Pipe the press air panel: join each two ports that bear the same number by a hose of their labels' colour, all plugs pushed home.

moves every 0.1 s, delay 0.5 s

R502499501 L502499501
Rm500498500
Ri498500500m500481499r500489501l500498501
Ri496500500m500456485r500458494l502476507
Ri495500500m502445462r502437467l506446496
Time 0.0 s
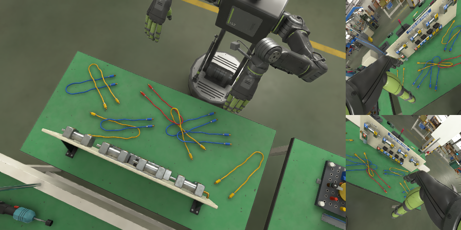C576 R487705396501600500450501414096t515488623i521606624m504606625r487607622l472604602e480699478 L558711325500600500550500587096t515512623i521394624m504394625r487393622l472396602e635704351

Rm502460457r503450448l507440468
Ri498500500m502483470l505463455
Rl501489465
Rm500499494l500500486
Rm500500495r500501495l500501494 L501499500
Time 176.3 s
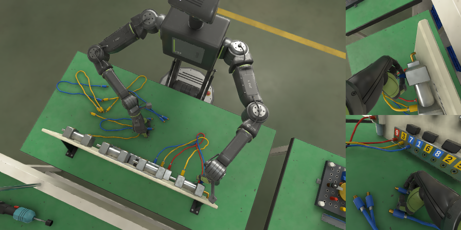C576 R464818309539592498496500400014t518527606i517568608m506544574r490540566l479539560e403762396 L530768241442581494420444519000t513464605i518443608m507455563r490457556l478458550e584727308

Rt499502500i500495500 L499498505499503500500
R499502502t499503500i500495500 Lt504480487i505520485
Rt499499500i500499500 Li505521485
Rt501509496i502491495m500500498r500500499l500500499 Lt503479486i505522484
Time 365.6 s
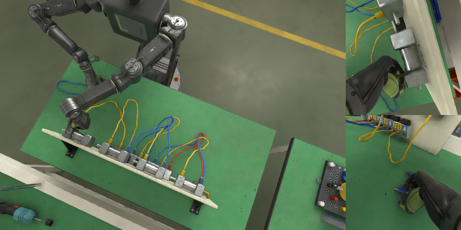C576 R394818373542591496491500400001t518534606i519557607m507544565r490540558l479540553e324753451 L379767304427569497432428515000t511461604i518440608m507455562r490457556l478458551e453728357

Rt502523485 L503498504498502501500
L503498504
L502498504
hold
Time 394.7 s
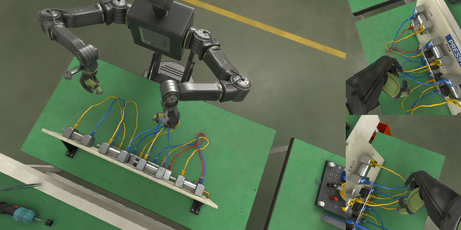C576 R411742336532577444424556533024t516520606i516575607m506543574r490540566l479539559e368711408 L484739301437576484424444533015t517474606i517432608m506456574r490460566l479461559e564713334

hold
hold
hold
hold
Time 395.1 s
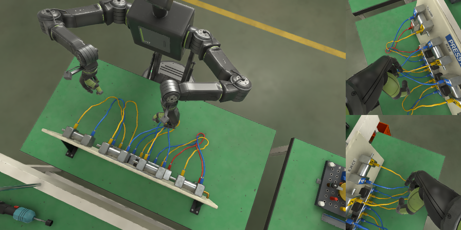C576 R411742336532577444424556533024t516520606i516575607m506543574r490540566l479539559e368711408 L484739301437576484424444533015t517474606i517432608m506456574r490460566l479461559e564713334

hold
hold
hold
hold
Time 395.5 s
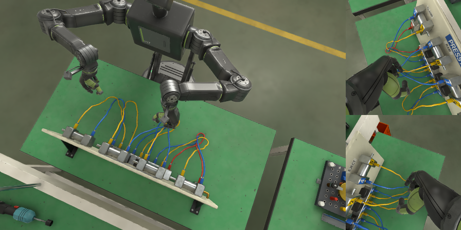C576 R411742336532577444424556533024t516520606i516575607m506543574r490540566l479539559e368711408 L484739301437576484424444533015t517474606i517432608m506456574r490460566l479461559e564713334

done
